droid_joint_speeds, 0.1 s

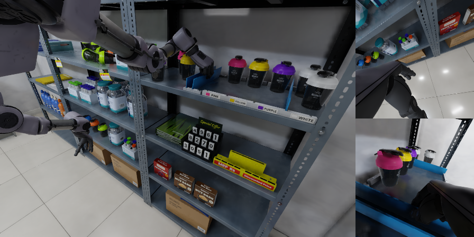R joints 58 -5 38 -44 -88 111, 718 -332 1301, 36 -7 -93, -20 -98 0, 0, tips 14 42 124, 21 55 126, 5 54 125, -11 40 63, -27 38 57. L joints 0 -3 63 -11 -56 14, 330 263 858, -50 0 -87, -85 -18 49, 96, tips 15 12 123, 26 -105 124, 5 -106 125, -16 -106 122, -40 -102 103. Torso joints 762. Base. Camera -137 -516 1529, 80 32 -50, 39 -92 3

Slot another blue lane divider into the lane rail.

[-0.06, -0.02, 0.21, -0.07, -0.03, -0.04, 1.00, -0.001, -0.009, 0.005, 0.000, 0.000, 0.000, 0.000, 0.000, 0.000, 0.000, 0.000, -0.009, 0.000, 0.000, 0.000, 0.00, 0.00, 0.00, 0.00, 0.00, 0.00, 0.00, 0.000, 0.000, 0.000, 0.000, 0.000, 0.000, 0.000, 0.000, 0.000, 0.000, 0.000, 0.000, 0.000, 0.000, 0.000, 0.000, 0.000, 0.000, 0.00]
